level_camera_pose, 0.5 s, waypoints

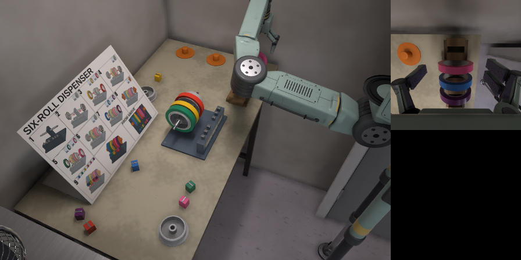R 241 736 1111, 7 98 16, 91 0 -41, 117. Base. Camera 864, -1 74 67, 100 1 0
R560684528507598516591500459117 B500500500

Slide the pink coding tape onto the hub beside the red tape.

R560702528507599515591500460117
